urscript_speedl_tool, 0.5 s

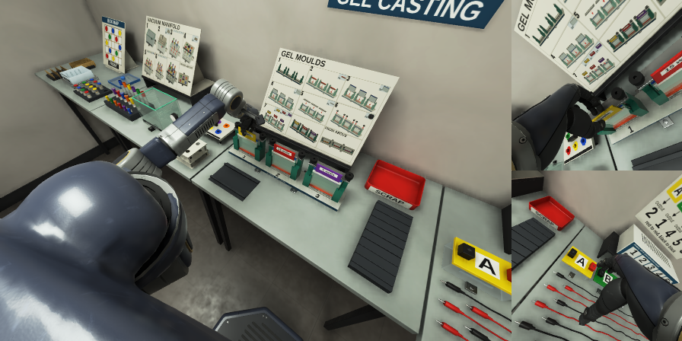R 540 412 40, 0 100 0, 60 0 80, 96, tips 15 -12 123, 21 106 124, 4 106 125, -13 107 122, -28 104 102. L -33 483 623, -16 98 13, -58 2 -82, 15, tips 15 -31 125, 24 -62 125, 6 -61 126, -10 -40 65, -22 -39 58. Base. Head 37 49. Camera 616, 0 75 66, 100 0 0

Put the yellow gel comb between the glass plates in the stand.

speedl(in_tool([0.000, 0.000, 0.000, 0.00, 0.00, 0.00]), a=5) # right
rq_move(0) # right
set_thumb([0.000, 0.000, 0.000]) # right
set_index([0.000, 0.000, 0.000]) # right
set_middle([0.000, 0.000, 0.000]) # right
set_ring([0.000, 0.000, 0.000]) # right
set_little([0.000, 0.000, 0.000]) # right
speedl(in_tool([-0.004, 0.002, -0.022, 0.00, 0.00, 0.00]), a=5) # left
rq_move(143) # left
set_thumb([0.000, 0.033, 0.000]) # left
set_index([0.000, -0.032, 0.000]) # left
set_middle([0.000, -0.033, 0.000]) # left
set_ring([0.000, 0.000, 0.000]) # left
set_little([0.000, 0.000, 0.000]) # left
set_base([0.000, 0.000, 0.000])
set_head([0.00, 0.00])
